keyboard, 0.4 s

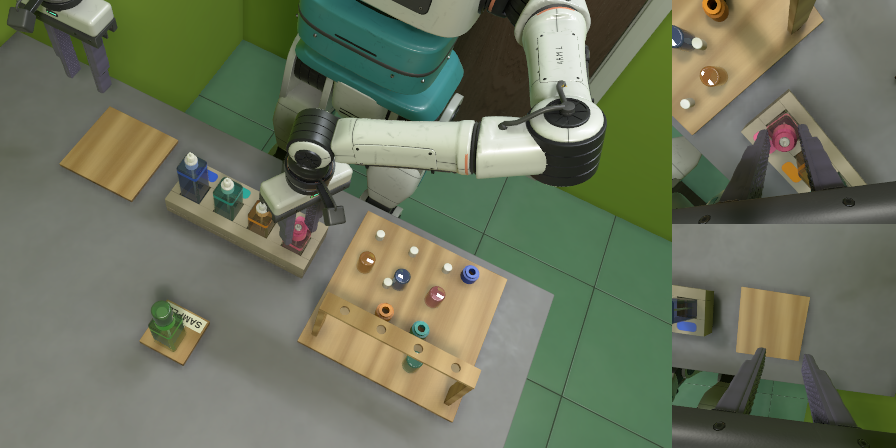R -290 819 665, 0 100 0, -90 0 44, 47. L 57 920 465, 0 100 0, -84 0 -54, 37. Base. Camera 1008, 11 88 46, 99 -13 0

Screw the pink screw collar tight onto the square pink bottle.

L> s1 q47
